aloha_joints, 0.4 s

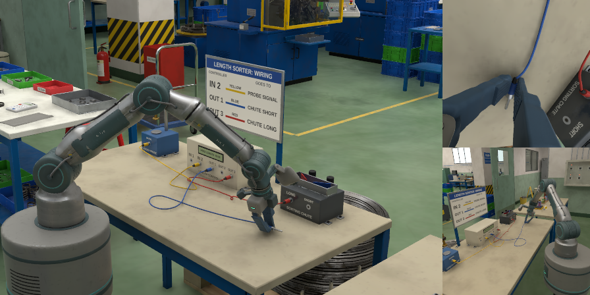R joints 72 46 84 25 43 11, 305 -622 841, 32 -7 -94, 93 -17 33, 11. Torso joints 103. Base. Camera -1452 -1263 1735, 86 40 -32, 42 -91 1
[1.259, 0.794, 1.466, 0.433, 0.750, 0.195, 0.12, 0.103, 0.000, 0.000, 0.000]

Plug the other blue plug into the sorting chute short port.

[1.202, 0.851, 1.193, 0.188, 1.068, 0.043, 0.00, 0.103, 0.000, 0.000, 0.000]
